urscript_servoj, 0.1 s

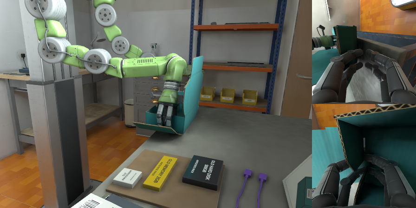R joints -20 6 58 30 26 -127 -28, 538 -114 865, -1 -34 -94, -1 94 -34, 0, tips 19 -10 142, 18 4 140, -18 13 141, -18 0 144. L joints 29 25 24 35 110 -144 -54, 534 236 888, 0 -86 -52, 0 52 -86, 5, tips 18 10 147, 18 -11 146, -18 -10 147, -18 10 147. Torso joints 736. Base. Camera 806 -889 1189, -36 89 -27, 93 37 1
servoj([-0.3450, 0.1044, 1.0151, 0.5262, 0.4599, -2.2082, -0.4927]) # right
rq_move(255) # right
set_thumb([0.019, -0.010, 0.142]) # right
set_index([0.018, 0.004, 0.140]) # right
set_middle([-0.018, 0.013, 0.141]) # right
set_ring([-0.018, 0.000, 0.144]) # right
servoj([0.5058, 0.4362, 0.4223, 0.6025, 1.9253, -2.5158, -0.9493]) # left
rq_move(245) # left
set_thumb([0.018, 0.010, 0.147]) # left
set_index([0.018, -0.011, 0.146]) # left
set_middle([-0.018, -0.010, 0.147]) # left
set_ring([-0.018, 0.010, 0.147]) # left
set_torso([0.736])
set_base([0.000, 0.000, 0.0000])

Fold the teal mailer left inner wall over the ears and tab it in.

servoj([-0.3435, 0.1322, 0.9720, 0.5033, 0.4487, -2.1881, -0.4991]) # right
set_thumb([0.019, 0.001, 0.137]) # right
set_index([0.018, -0.009, 0.133]) # right
set_middle([-0.018, -0.010, 0.130]) # right
set_ring([-0.018, 0.029, 0.124]) # right
servoj([0.4635, 0.3452, 0.5312, 0.6310, 2.0025, -2.5276, -0.8580]) # left
rq_move(235) # left
set_thumb([0.018, 0.012, 0.147]) # left
set_index([0.018, -0.013, 0.146]) # left
set_middle([-0.018, -0.013, 0.147]) # left
set_ring([-0.018, 0.012, 0.147]) # left
set_torso([0.735])
set_base([0.000, 0.000, -0.0002])
